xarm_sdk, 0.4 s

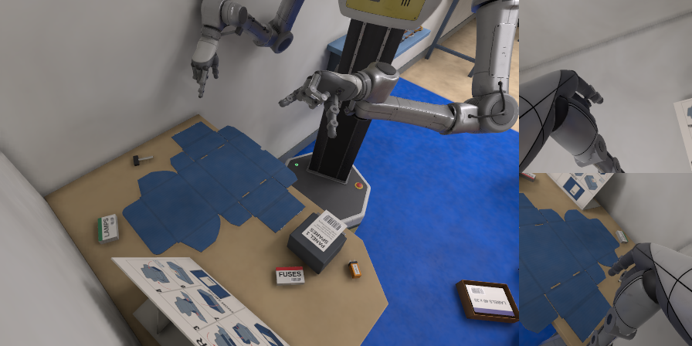R 384 -471 205, 0 0 -100, 100 0 0, 74, tips 9 -10 133, 17 112 134, 7 47 81, -11 44 72. L 658 -62 412, 99 -5 -16, -1 92 -40, 73, tips 9 10 133, 17 -111 135, 6 -47 81, -11 -43 71. Base. Camera 1154 23 814, -60 -22 -77, -39 92 4
right.set_servo_cartesian([383.9, -470.6, 205.1, -179.9, -0.1, 90.0])
right.set_gripper_position(603)
right.move_thumb(8.7, -10.1, 133.0)
right.move_index(16.7, 112.2, 133.9)
right.move_middle(6.6, 47.1, 80.7)
right.move_ring(-10.7, 43.7, 71.7)
left.set_servo_cartesian([658.4, -62.2, 412.2, -111.3, 64.5, -112.5])
left.set_gripper_position(597)
left.move_thumb(8.7, 10.2, 133.0)
left.move_index(16.8, -110.6, 134.8)
left.move_middle(6.4, -47.0, 80.6)
left.move_ring(-10.7, -43.3, 71.2)
base.move(0.0, 0.0, 0.0)

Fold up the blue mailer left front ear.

right.set_servo_cartesian([384.0, -470.5, 205.2, -179.9, -0.1, 90.0])
right.set_gripper_position(605)
right.move_thumb(8.8, -9.9, 133.1)
right.move_index(16.6, 112.3, 133.8)
right.move_middle(6.2, 46.8, 81.1)
right.move_ring(-10.8, 43.7, 71.6)
left.set_servo_cartesian([670.7, -27.7, 372.4, -141.4, 34.8, -124.8])
left.set_gripper_position(598)
left.move_thumb(8.8, 9.9, 133.1)
left.move_index(16.6, -112.5, 134.8)
left.move_middle(6.3, -46.7, 81.1)
left.move_ring(-11.1, -43.8, 70.9)
